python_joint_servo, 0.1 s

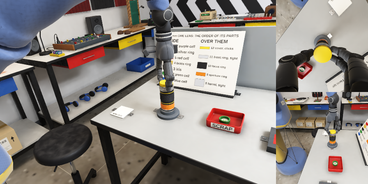R joints -34 122 26 117 -68 18 111, 627 -503 148, 0 0 -100, 91 42 0, 49, tips 0 -36 176, 15 35 178, -15 35 178. Torso joints 562. Camera -86 -674 468, 83 35 -43, 33 -93 -12
arm.servo_j([-0.586, 2.124, 0.459, 2.035, -1.185, 0.312, 1.941])
arm.gripper.move(0.049)
arm.move_thumb(0.000, -0.036, 0.176)
arm.move_index(0.015, 0.035, 0.178)
arm.move_middle(-0.015, 0.035, 0.178)
torso.move(0.562)

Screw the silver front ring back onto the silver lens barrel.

arm.servo_j([-0.593, 2.113, 0.478, 2.034, -1.201, 0.309, 2.268])
arm.gripper.move(0.034)
arm.move_thumb(0.000, -0.014, 0.170)
arm.move_index(0.015, 0.019, 0.174)
arm.move_middle(-0.015, 0.018, 0.174)
